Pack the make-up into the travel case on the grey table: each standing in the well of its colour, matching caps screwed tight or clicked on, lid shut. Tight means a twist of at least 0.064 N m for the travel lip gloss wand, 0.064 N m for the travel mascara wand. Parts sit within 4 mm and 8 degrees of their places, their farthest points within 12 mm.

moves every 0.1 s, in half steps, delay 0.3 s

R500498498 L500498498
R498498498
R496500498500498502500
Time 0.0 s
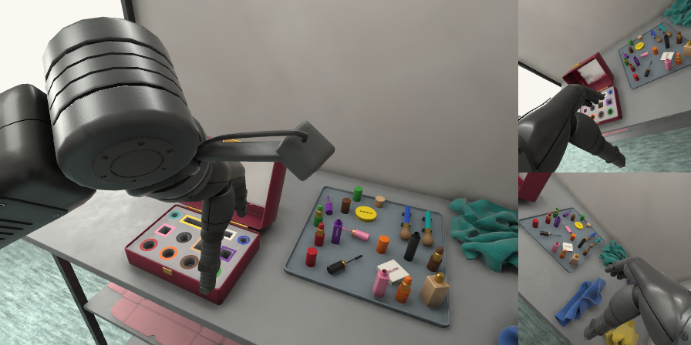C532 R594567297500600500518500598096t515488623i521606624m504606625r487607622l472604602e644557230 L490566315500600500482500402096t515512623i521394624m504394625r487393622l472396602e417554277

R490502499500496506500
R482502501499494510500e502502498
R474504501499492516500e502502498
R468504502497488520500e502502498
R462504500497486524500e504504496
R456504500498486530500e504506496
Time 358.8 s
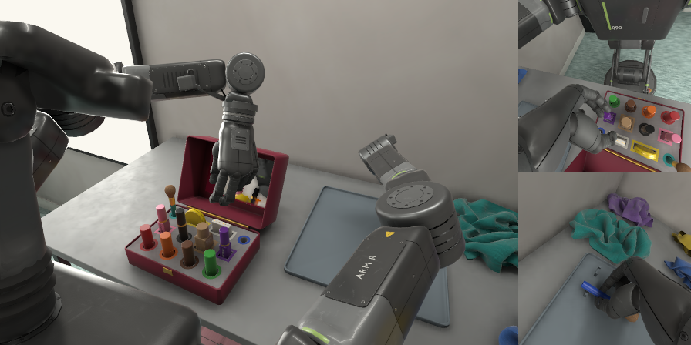C532 R597635409508598519593500463002t516535625i516557625m507545563r490543555l478542551e554574331 L478590377462590519473470591033t515477624i524429625m506429625r490460566l479461559e418545376

R443454479493478484500 L493474510517466511500
R429458476491472482500t500512496i502488496 L493476512517466511500
R419460474489468481500 L493476512517466511500
R417460474487468481500e499454482 L493476512517466511500e509482482
R417460474487468479500e493454486 L493478512516466509500e509480482
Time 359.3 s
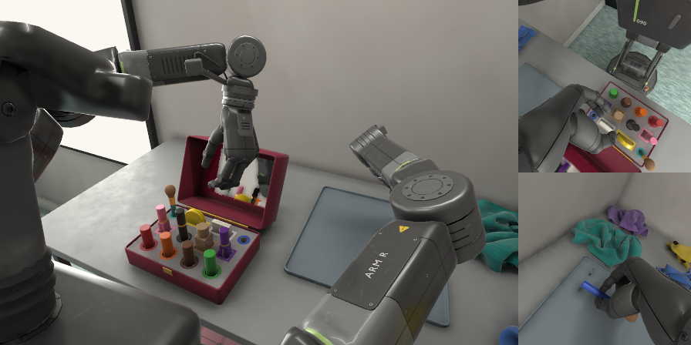C532 R590625407512598517596493472002t516535625i516557625m507545563r490543555l478542551e557566327 L476583380445582516451453573033t515477624i524429625m506429625r490460566l479461559e420540372

R416460472489468479500e489460491 L491478513516464509500
R416460472489468481500e489464491 L491480513516464509500
R416460472487468481500e484460493 L493480512516464509500
R417462474487468481500 L493480512516466507500
R416460472489468479500 L491480515518464507500
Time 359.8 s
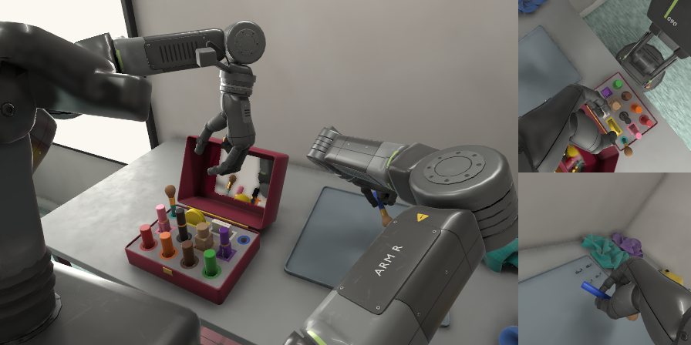C532 R570616400526596513596474501002t515535624i516558625m507545563r490543555l478542551e558554321 L474577384434574508437438548033t515477624i524429625m506429625r490460566l479461559e421535368

R417462474489468479500 L489482515518464505500
R419464476489468479500e470462502 L491482513518464505500e500498496
R421466476487468481500e466462502 L491482513518464505500
R423468478487468481500e466464502 L491484513516464505500
R423466480489468479500 L491482513516464503500
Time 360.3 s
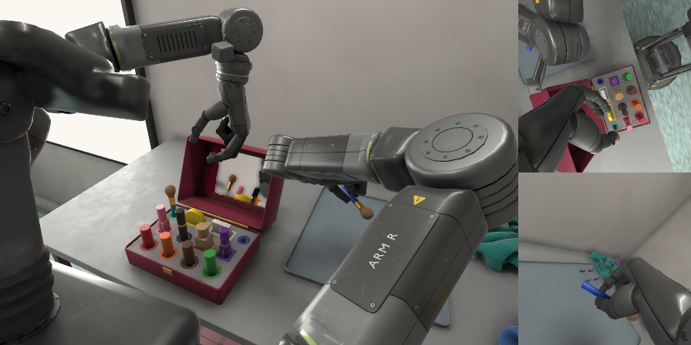C532 R549606393540591513585458531002t515535624i516558625m507545563r490543555l478542551e553544319 L473572387428569496431429516033t515477624i524429625m506429625r490460566l479461559e421531365

R423470482489468479500 L491484513518466503500
R425474484487468481500 L489486515518464503500
R427476486487468481500 L489486515518464503500
R429478488489468479500e460472502 L489486513518464501500
R431478490489468479500e460472500 L491486511518466499500e490500505
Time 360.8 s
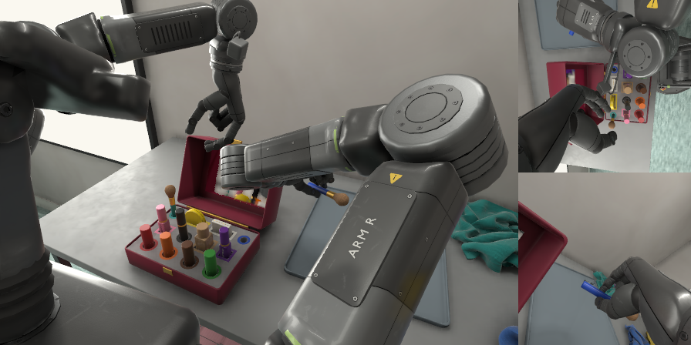C532 R530598388552583518563448558002t515535624i516558625m507545563r490543555l478542551e544535320 L471568390428568483435426482033t515477624i524429625m506429625r490460566l479461559e421529363

R431480490489468481500e462476500 L489488513518464499500
R431482492489468481500e466478500 L489488513516464499500
R436484493489468479500e478492507 L489490513518464499500
R436486495489466479500e491506513 L491490511518464499500
R440488497489468481500 L491490511518464497500e486498503
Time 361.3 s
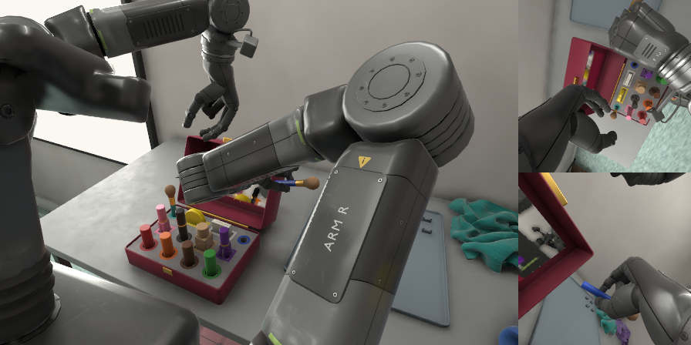C532 R512592385561575526533447578002t515535624i516558625m507545563r490543555l478542551e534528320 L469565394435571472446431451033t515477624i524429625m506429625r490460566l479461559e418527362

R442490501489468481500 L491492511518464497500e484500505
R442490503489468481500e486500509 L489492511518464497500
R440494501489466481500e499514516 L489492511520466497500
R444496503489466481500 L491492511520466495500e486492497
R448498507489468479500e493506510 L491494511518466495500e484500505
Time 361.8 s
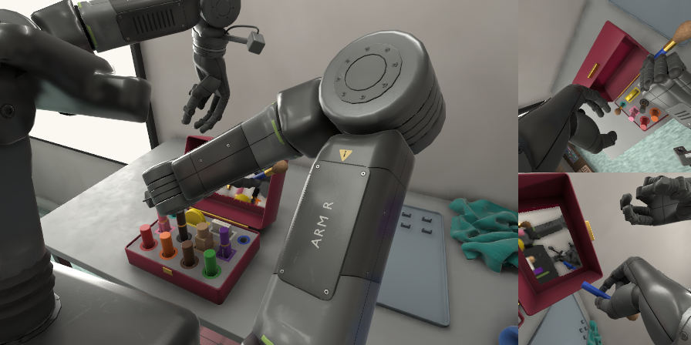C532 R496589385565566537499452588002t515535624i516558625m507545563r490543555l478542551e528526322 L467564397447577464466442426033t515477624i524429625m506429625r490460566l479461559e415525362

R448498509489468479500e501516518 L489492511518464495500e486496501
R446500509489468481500e503518518 L488494509520464495500e490492495
R448498509489468481500 L490492509520466495500e490494495
R448498509489466479500 L490492507518466497500e490500503
R448496509489466481500 L490492507516470497500e494500504
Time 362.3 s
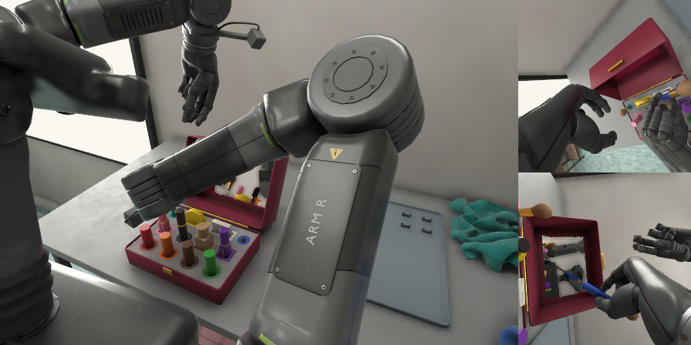C532 R482588387564558550465465587002t515535624i516558625m507545563r490543555l478542551e527528325 L465563400462585463490456411033t515477624i524429625m506429625r490460566l479461559e411523361

R448498509489466481500 L492494506514474497500
R450500507489468481500 L496496504510480497500
R452498508491470480500 L498496502508486498500
R456496506491472482500 L498498500
R462498506491476486500 L498498498502498500500
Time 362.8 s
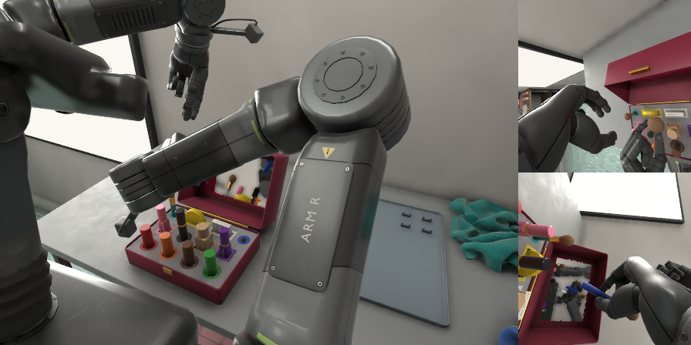C532 R468588390558553562436483575002t515535624i516558625m507545563r490543555l478542551e524528326 L463562403476591467515471406033t515477624i524429625m506429625r490460566l479461559e409522360

R472498503493482490500
R482498503496486492500
R490496501
hold
hold
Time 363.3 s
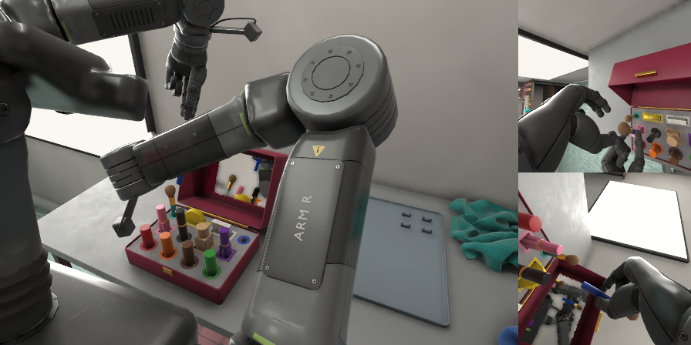C532 R457588393550550570419499559002t515535624i516558625m507545563r490543555l478542551e521528327 L463561404479593469521474406033t515477624i524429625m506429625r490460566l479461559e408521359

R500498498500500500500
hold
hold
L502498496
hold
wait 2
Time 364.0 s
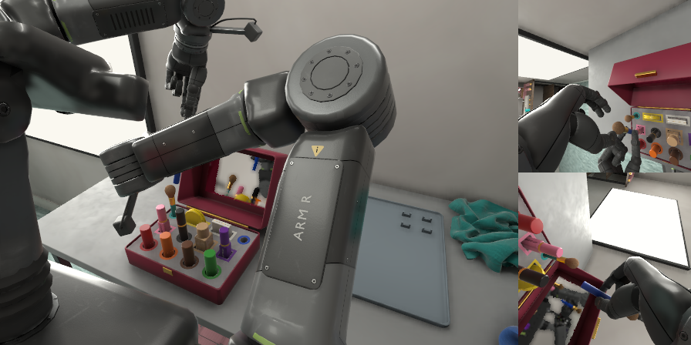C532 R456588393549550571417501556002t515535624i516558625m507545563r490543555l478542551e521528327 L463561404478593469521474406033t515477624i524429625m506429625r490460566l479461559e408521359

L497506490504500500500
L495518482506500500500
L491532480e471508514
Re498496496 L489542483e471514522
L487548485
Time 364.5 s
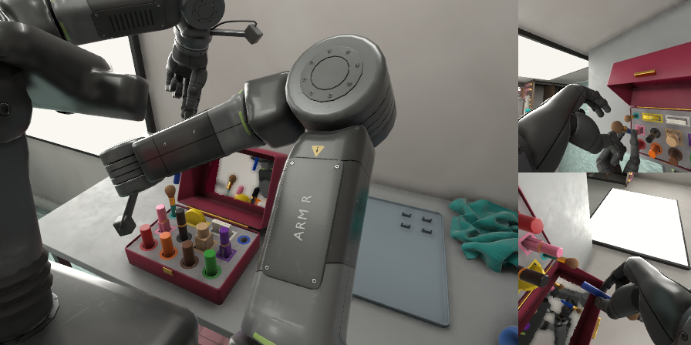C532 R456588393549550571417501556002t515535624i516558625m507545563r490543555l478542551e521528327 L463563403478593471521475405033t515477624i524429625m506429625r490460566l479461559e408521359

L489544485
L491540484
L493530486
L496516492
hold
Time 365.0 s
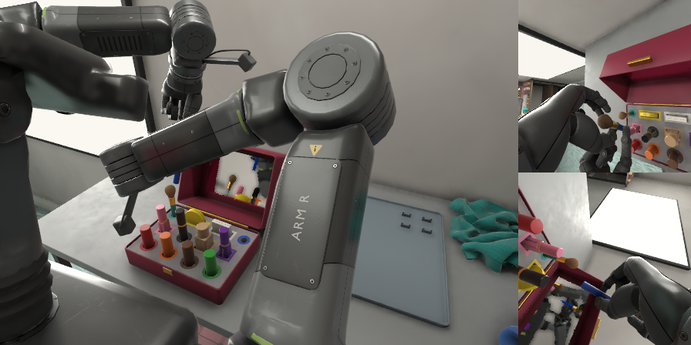C532 R456588393549550571417501556002t515535624i516558625m507545563r490543555l478542551e521528327 L460574399479594472521476405033t515477624i524429625m506429625r490460566l479461559e401523362

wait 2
Lt500496500i500505500m500504500
L500500496
Lt500496500i500505500m500504500
Lt500496500i500505500m500504500
Li500505500m500504500
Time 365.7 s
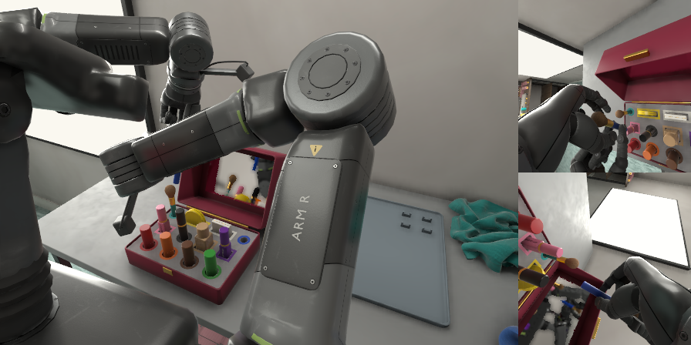C532 R456588393549550571417501556002t515535624i516558625m507545563r490543555l478542551e521528327 L459577398479593472521476405032t515477624i524430625m506430625r490460566l479461559e399523363

Lt499496500i500505500m500504500
Lt499496500i500505500m500504500
Lt500496500i500505500m500504500
Lt500496500i500505500m500504500
Lt500496500i500505500m500504500
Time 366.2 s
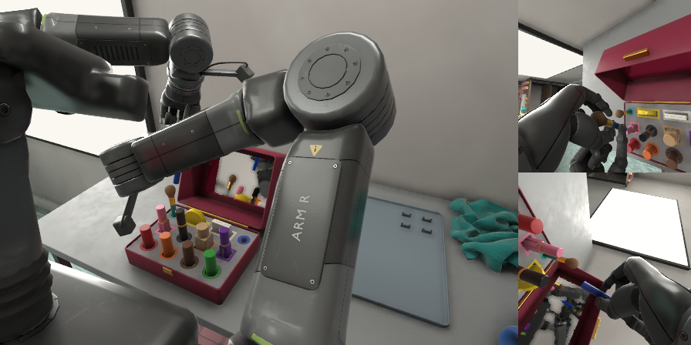C532 R456588393549550571417501556002t515535624i516558625m507545563r490543555l478542551e521528327 L459578397479593472521476405018t515471624i524438625m506437625r490460566l479461559e399523363

Lt500496500i500506500m500504500
Lt500501500i499501500m500505500
Lt500496499i499502499m500501499
Lt501491497i499503498m500502498r500500498l500500499
Lt501488496i499504498r500500497l500500497
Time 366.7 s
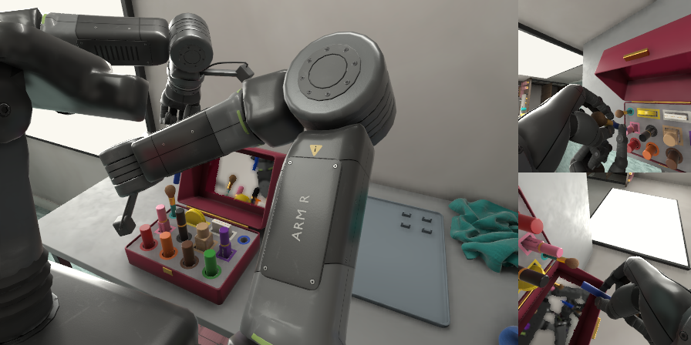C532 R456588393549550571417501556002t515535624i516558625m507545563r490543555l478542551e521528327 L459578397479593472521476405008t515466625i525445626m506442625r490460566l479461559e399523363

Rt501506498i501494498 Lt501491498
R502500498t501500500i500499500 Li499505499m500504499r500500497l501499497
Rt500499500i500501500 Lr500500497
Rt500499500i500502500 Lm500505498l501499498
R496494492t500498500i500502500 Lt501492497i498505498r500499497l500500498
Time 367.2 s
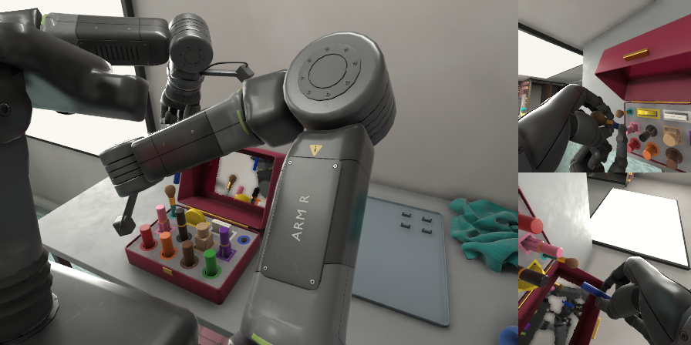C532 R456588393549550571417501556002t515535624i516558625m507545563r490543555l478542551e521528327 L459578397479593472521476405006t515464624i524445625m506442625r490460563l479461557e399523363

R487488479t500497500i499503500 Lt501491497l500500498
R486480463t500494500i499506500m500498503r500498504l501498502e498492494 Lr500499497l500500498
R493474450m500499503l500499503e514500495 Li499505498l500499498
R526474455t500497500m500499507r500498507l501498506e541502484 Lr500499498
R569482470m500500504r500500504l500499504 Lt501490497l500499499
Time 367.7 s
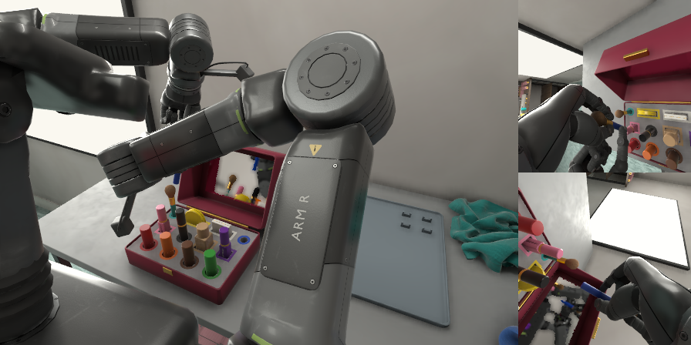C532 R455587392549550571417501556007t515532625i516561626m507545563r490543555l478542551e520527326 L459578398479593472521476405006t515465624i524446626m506443625r490459559l479460554e399523363

R601486483500500500500r500500504 Lr500499499
R611490486m500499504l500500502 Lr500499499
R611490486r500500502e605522432
R609488486r500500502e598526423 Lt501489497m500505498
R607488486m499500502l501500501e594536417 L506502494502502498500
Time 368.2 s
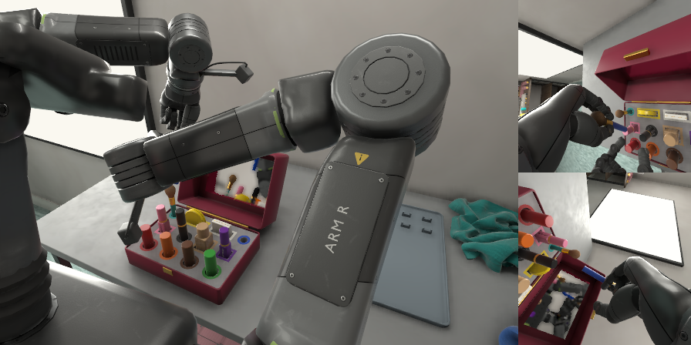C532 R465582383549550572417501556013t515527625i515567626m507544569r490541563l478540557e534528320 L459578398479593471521476405006t515465624i524446626m506443625r490458556l478458551e399523363

R610490488m499501502r500499501e590546413 L519512487506502496500i499506498
R610490488r500499501e581550408 L535522478510504493500e513512511
R612488488m500501501l500499501e571554404 L550532469511506489500
R608490488e561562409 L562544463513506487500
R610486488e556576415 L574550456517508483500e541520514
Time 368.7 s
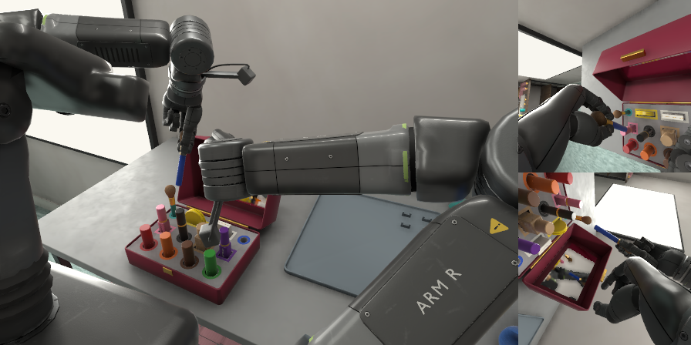C532 R494580380549550572417501555013t515527625i515567626m506543573r490541565l479540559e560536300 L461579397480594473520477405006t515464624i524446626m506442625r490457556l478458551e399523363

R608488488 L580554454519508483500e547526516
R602490489 L580554454517508481500e554520505
R590490491 L568552460515506483500e554512495
R576488490 L550550467511506487500e546510496
R558492493 L527548481508504492500e536512498
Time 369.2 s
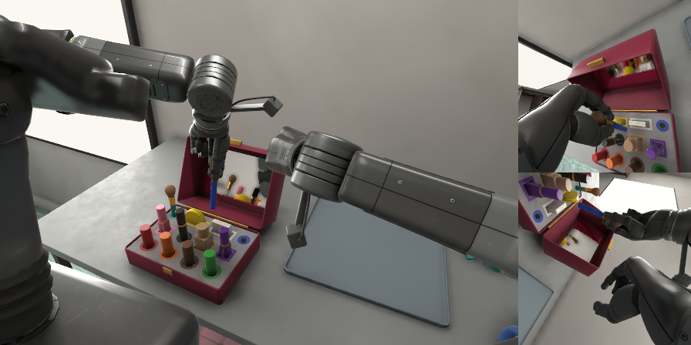C532 R523577377548550572417501556013t515527625i515567626m506543574r490540566l478539560e576554276 L479591387490599487512489401005t515464624i524446626m507442625r490457556l478458551e408528366

R540494496 L510540491
R522496499 L500526498
R508496498 Lt502489496i498505498m499506497
R500496498 L496500500
hold
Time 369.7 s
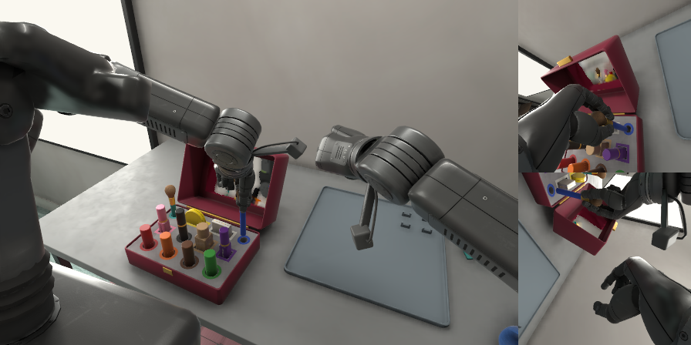C532 R542576376548550572417501556013t515527625i515567626m506543574r490540566l478539560e579564264 L491604381498600497507497400005t515464624i524446626m507442625r490457556l478458551e418531366

hold
hold
hold
L496496500
hold
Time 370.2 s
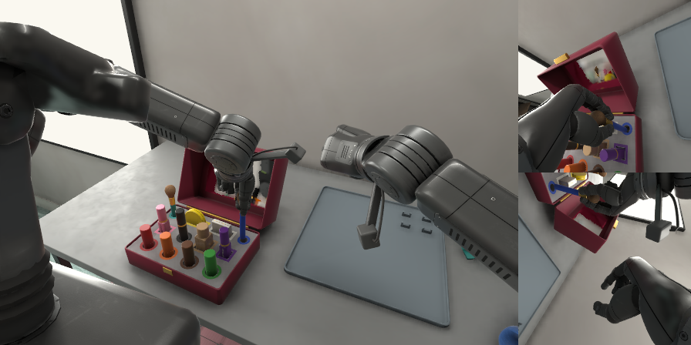C532 R544576376549550572417501556013t515527625i515567626m506543574r490540566l478539560e579564264 L491606381499600497507497400005t515464624i524446626m506443625r490457556l478458551e418531366

R496498498 L496498500
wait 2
R498498500
hold
L498500496504500498500
L498504494508500496500
L498506494510500495500
L498506496
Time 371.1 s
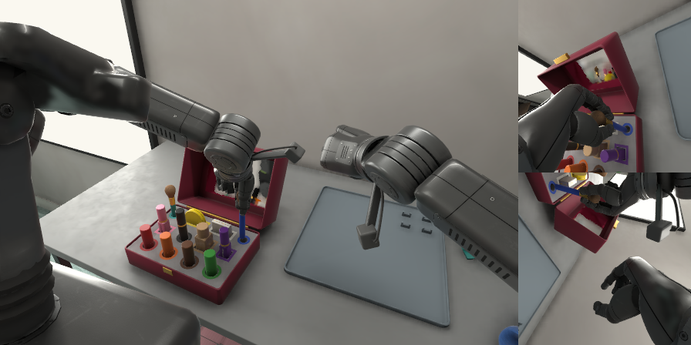C532 R544576376549550572417501556013t515527625i515567626m506543574r490540566l478539560e579564264 L491606382499600497507497400005t515464624i524446626m506443625r490457556l478458551e418531366

L498508498504500498500
L496510498
L496510498
L498510500
L498518498
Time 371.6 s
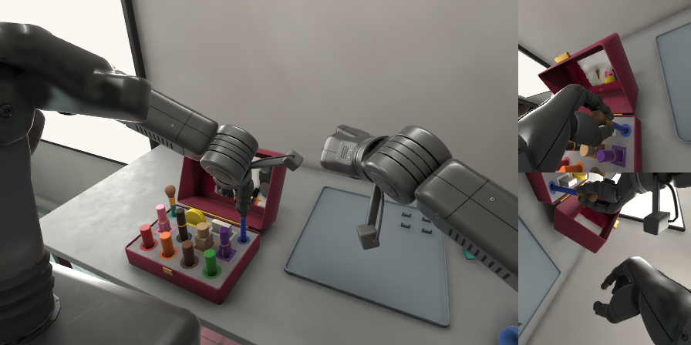C532 R544576376549550572417501556013t515527625i515567626m506543574r490540566l478539560e579564264 L491608381501600502507502400005t515464624i524446626m506443625r490457556l478458551e419531366

L498528498
L498530498t501490497
L498526500
L498514498
hold
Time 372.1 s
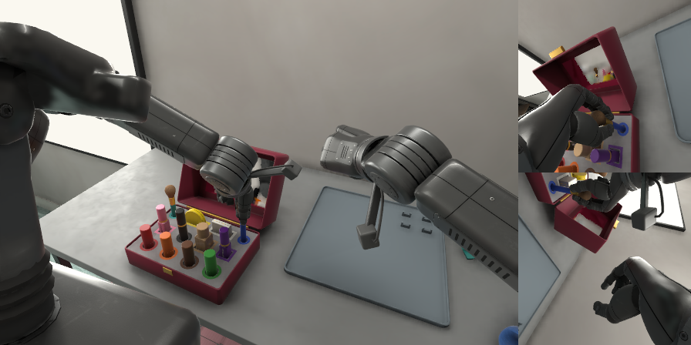C532 R544576376549550572417501556013t515527625i515567626m506543574r490540566l478539560e579564264 L491612381502600502507502400005t515464624i524445626m506443625r490457556l478458551e420533367

hold
hold
Rt500499500i500502500m500500501
Rt500491502i500511502m499501512
Rt500477502i502524502m498511532
Rt500467499i506532499m499540546
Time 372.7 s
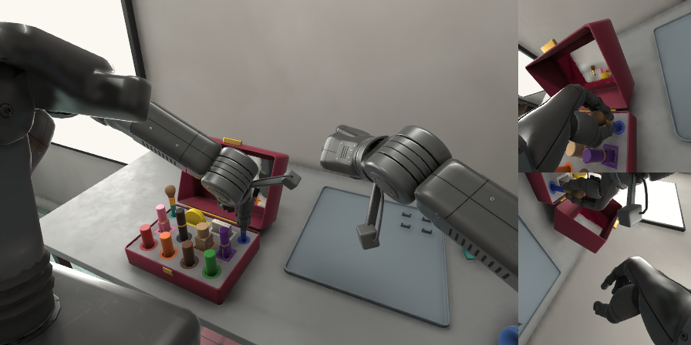C532 R544576376549550572417501556013t515527625i515567626m506543574r490540566l478539560e579564264 L491616381502600502507502400005t515464624i524446626m506443625r490457556l478458551e421534368

Rt500470496i505526496m498561536
Ri507515496m502549517
Ri504506498m502527502
hold
hold
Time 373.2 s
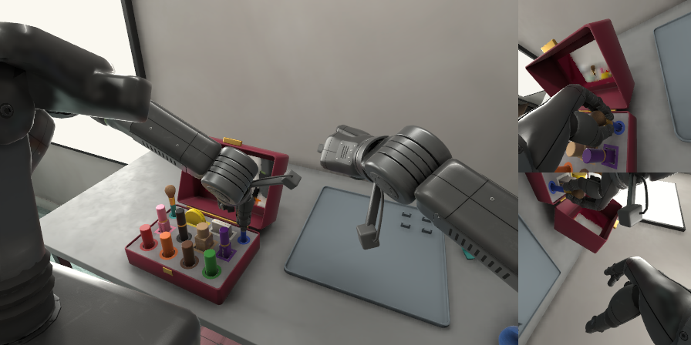C532 R544576376549550572417501556089t515492624i520601626m504591625r490540566l478539560e579564264 L491616381502600503507502400005t515464624i524446626m506443625r490457556l478458551e421534368

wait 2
Rt500508502i501500500m500497500 L498500500t500492497i499504498m500504498
Rt500514502i500494500m500492500 Lt500497499i500502499m500502499
Rt500517501i500490500m500488500 Lt500501500i500499500m500499500
Rt500512500m500488500 L496496498m500499500
Rt500510500i500491499m500488500 L496480498t500502500i500498500m500498500e496488492
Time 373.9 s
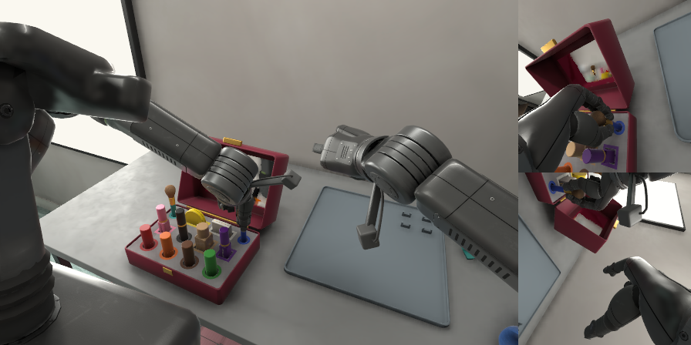C532 R544576376549550572417501556096t515491624i524601626m506605625r490540566l478539560e579564264 L491617381502600502507502400006t515465624i524446625m506443625r490457556l478458551e421534368

R496498500t500512500i500490500m500488500 L498460498t500502500i500497500m500498500e491482488
R488496505500504504500t500508500i500489500m500488500 L498436498t500505500i500493500m500495500r500500501l500500501e485476485
R481498511500508508500t500505500i500488500m500488500 L494424500t501510500i500487500m500490500r500500503l501502503e475474485
R471496520501514514500t500503500i500495500m500495500 L475414511m500490500r500501504l500501503e455470488
R463496526499518518500i500495500m500495500 L451418521t500506500r500502507l501502505e432484508
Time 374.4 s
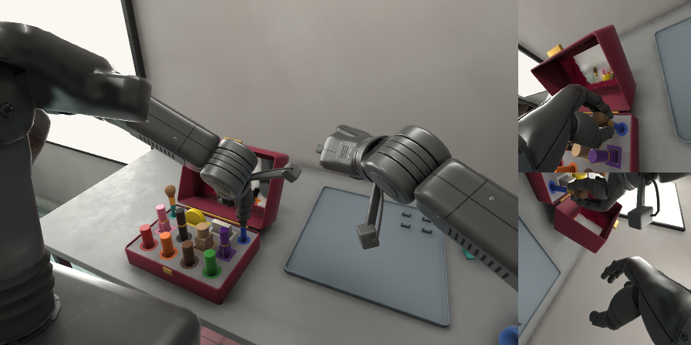C532 R543576376549550571417501556057t515513625i523585626m506585625r490540566l478539560e579564264 L491611381502600503507502400012t515468624i524442625m506440625r490457556l478458551e420532366

R456494534499522522500t500503500e489466561 L422442532t500501500m500498500l500501504e411502525
R450496541499526524500t500501500i500499500m500499500 L402472541r499500503l500501504e397510527
R448498543499528526500t500506499i500497499m500497499r500500499l501501499 L394490548r500500502l500500502e393512520
R448494541501528528500t500501500i500499500m500499500r500501500l501500500 L392492546r500500502l501500502e392512510
R450496539501528528500t500505500i500497500m500497500r500500499l500500499 L394494544e392518504
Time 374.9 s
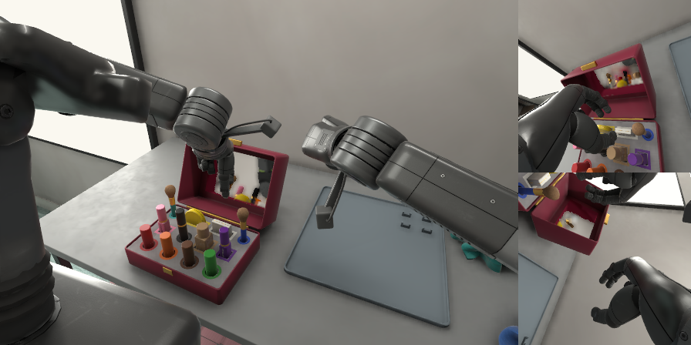C532 R535576382551558564427489568043t515517625i523575626m506575625r490540566l478539560e577557274 L479594386502600503507502400032t515477624i524430625m506429625r490460564l478461557e406528367

R448496539501528528500t500499500i500501500m500501500r500500501l500500501 L394494544e392524498
R448496541499528528500 L392494546e393530492
R448494541499526526500t500498500 L392494546e397534485
R450496541501526526500 L394494546
R450496541501528528500r500500499 L396494543e403560489
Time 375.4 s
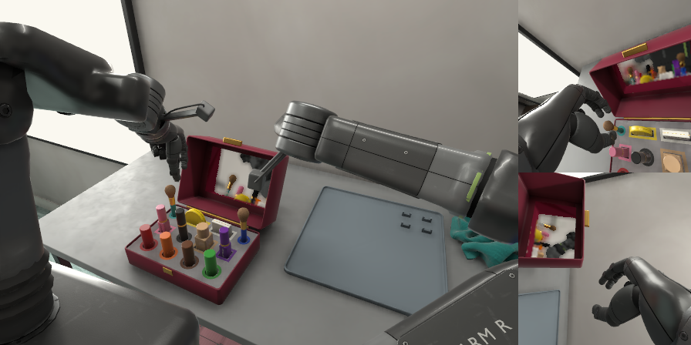C532 R522576393549571551451474583038t515521624i523573625m506573625r490540566l479539559e570548293 L452592398502600502507502400032t515476624i524430625m506430625r490459566l479461560e377532369

R452496541499528528500 L394494546
R452496541499528528500 L394496546
R452498539501528526500 L398496543
R454496538501526526500 L406494539e439560475
R454496538499526526500 L420492534
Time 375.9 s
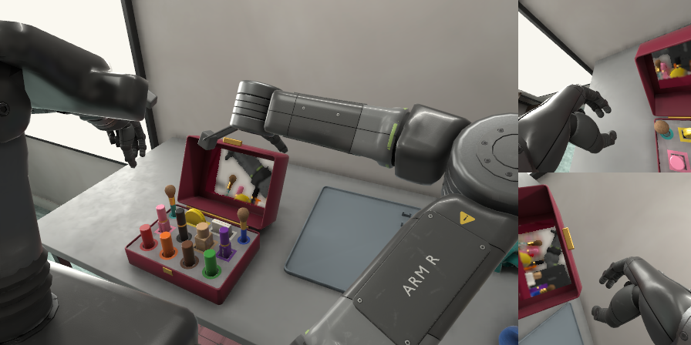C532 R509576404541583539481466592040t515519624i523574625m506574625r490540566l479539560e558542311 L424591411502600502507502400031t515476624i524430625m506430625r490459566l479461560e350545365

R456496540499528528500e442498549 L431494530
R454498538501528528500e440498545 L453494520
R456498536501528528500e440502543 L469496512
R456498536501526526500 L484496505
R460498534501524524500
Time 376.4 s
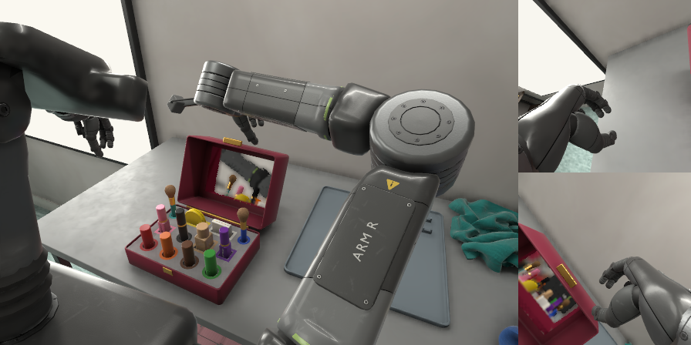C532 R496576415528591529513466593040t515519624i523574625m506574625r490540566l479539560e543541326 L402591420502600502507502400031t515476624i524430625m506430625r490459566l479461560e335558358

R465508524501520520500
R473518511501516516500
R482524499
R491522490
R497514490500500500500
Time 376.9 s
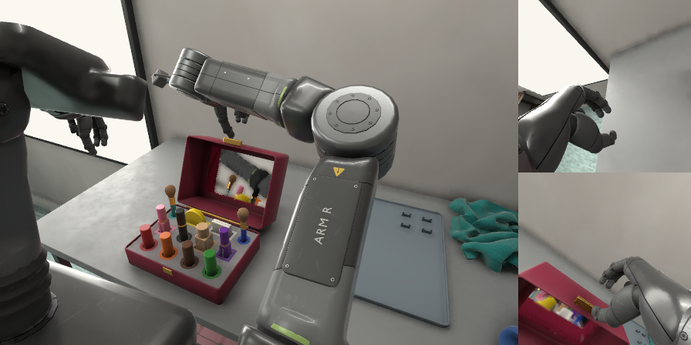C532 R485578423514596525539472587040t515519624i523574625m506574625r490540566l479539560e529543336 L399591422502600502507502400031t515476624i524430625m506430625r490459566l479461560e333560357

hold
hold
hold
hold
hold
R506498496 L504496496
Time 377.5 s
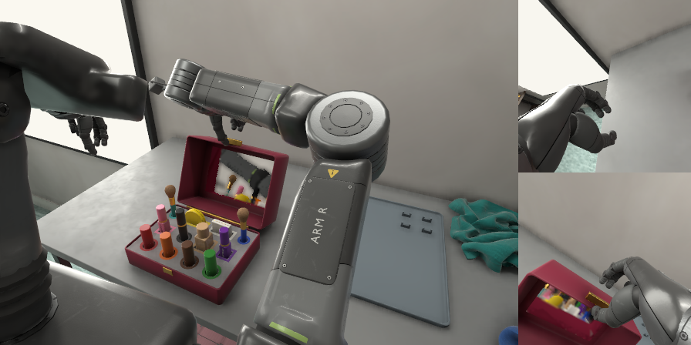C532 R482582422512596525542472586040t515519624i523574625m506574625r490540566l479539560e528545338 L399591422502600502507502400031t515476624i524430625m506430625r490459566l479461560e333560357

L506496494
hold
R502496496
L500498498
hold
R500504494
R499518488
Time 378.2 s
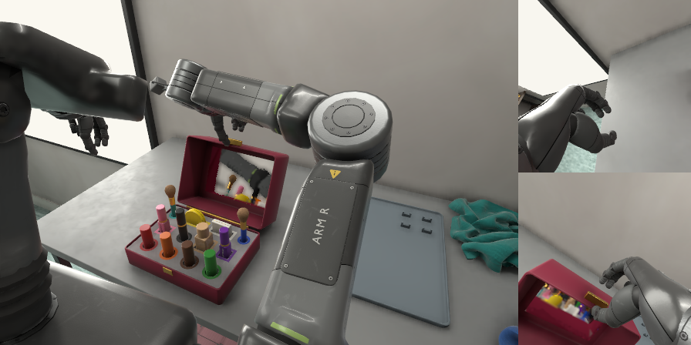C532 R483582422512596525542472587040t515519624i523574625m506574625r490540566l479539560e528545337 L400590421502600502507502400031t515476624i524430625m506430625r490459566l479461560e333560357

R497530482e506504500
R495530478
R493518474
R490504470502500500500
R484486463506500498500
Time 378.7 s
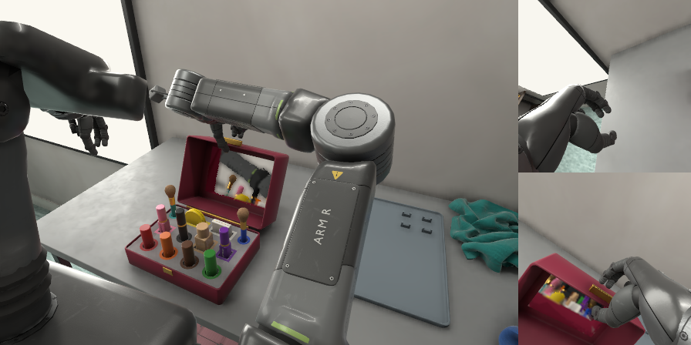C532 R482586420512596525542472587040t515519624i523574625m506574625r490540566l479539560e530546337 L400590421502600502507502400031t515476624i524430625m506430625r490459566l479461560e333560357

R475474447510500495500m500499500
R469472434514500493500i500498500e489468485
R466476426514500493500i500497500e487466483
R464482422514500493500m501498500e483470487
R464490422514500493500e478474491
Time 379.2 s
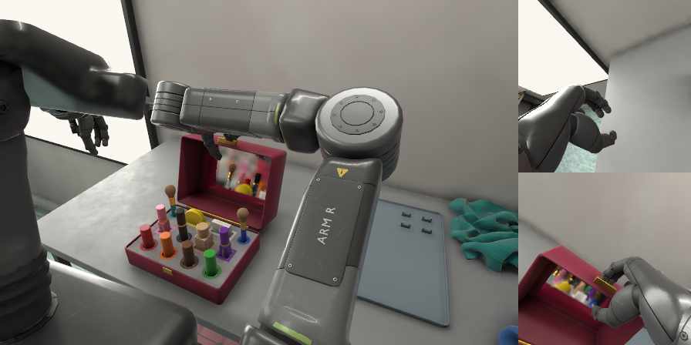C532 R478585411514594530541467585042t515519624i523576625m506576625r490540566l479539560e530544336 L400591422502600502507502400031t515476624i524430625m506430625r490459566l479461560e333560357

R464498422514500493500e470474494
R464506422514500493500
R464512422514500493500m500498500e454476498
R464520424514500491500e442474499
R468526430514500491500e436482503
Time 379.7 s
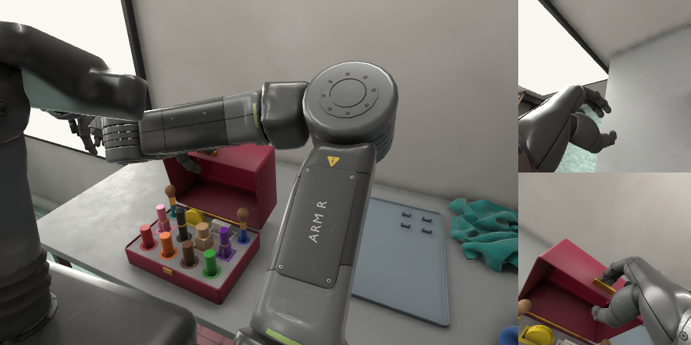C532 R469582391520588542539453580041t515519624i524574625m507575625r490540566l479539560e526536332 L399590421502600502507502400031t515476624i524430625m506430625r490459566l479461560e333560357

R471530435512500493500e438496509
R475528445510500495500m499499500e443504513
R484522461508500496500e454504510
R493512476i500501500m499500500
Rm500501500
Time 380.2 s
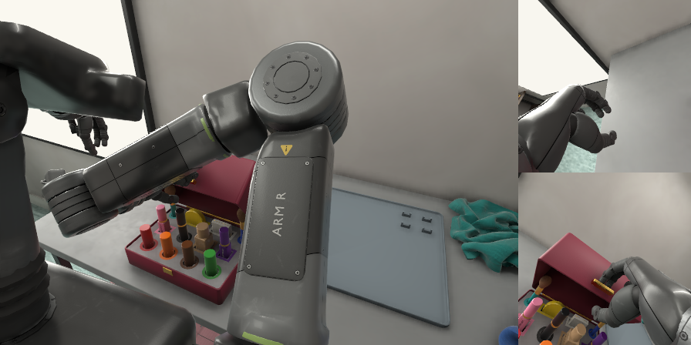C532 R460589374525581553535441573040t515519624i524574625m507574625r490540566l479539560e512531332 L399591421502600502507502400031t515476624i524430625m506430625r490459566l479461560e333560357

R500500496
hold
hold
R500488496496500502500t500502500i500499500m500498500
R500478494490500507500t500505500i500495500m500494500
R504464500484502509500e531480478
